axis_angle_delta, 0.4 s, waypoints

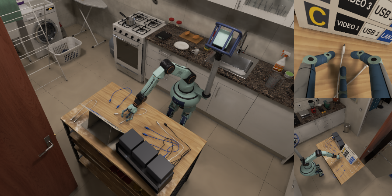R 633 -225 56, 61 -22 -76, -34 -94 0, 46, tips 0 -31 147, 26 16 146, -27 16 146. Base. Camera 1499 601 1574, -57 -40 -72, -62 78 6

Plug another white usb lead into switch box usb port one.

position: 0.0 -0.5 -0.5; rotation: -0.17 -0.25 -0.95 0.2; gripper: 4.6; thumb: 0.0 0.1 -0.1; index: 0.0 0.0 0.0; middle: 0.0 0.0 0.0
base: 0.0 0.0 0.0
